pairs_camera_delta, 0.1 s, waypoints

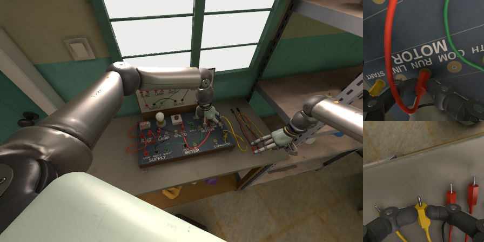R 454 144 737, -13 64 76, -99 -5 -13, 8, tips 0 -15 129, 23 91 139, 0 10 131, -23 90 138. L 140 8 796, 18 52 84, -96 -8 26, 5, tips 0 10 142, 23 -79 145, 0 -12 146, -23 -78 145. Base. Head 22 50. Camera 684, 0 -64 -77

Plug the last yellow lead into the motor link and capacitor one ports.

R: position x=+0 y=+0 z=+2 rotation rx=-0.1 ry=+0.0 rz=-0.1 grip=-8 thumb thumb_x=+0 thumb_y=+3 thumb_z=-1 index index_x=+0 index_y=+4 index_z=-4 middle middle_x=+0 middle_y=-2 middle_z=-1 ring ring_x=+0 ring_y=+1 ring_z=+0 | L: position x=-3 y=+16 z=+15 rotation rx=-0.4 ry=-0.6 rz=+0.6 grip=-5 thumb thumb_x=+0 thumb_y=-25 thumb_z=-14 index index_x=+0 index_y=+0 index_z=+0 middle middle_x=+0 middle_y=+41 middle_z=-27 ring ring_x=+0 ring_y=+0 ring_z=+0 | base forward=+0 left=+0 turn_left=+0.0 | head pan=-0.4 tilt=+0.0
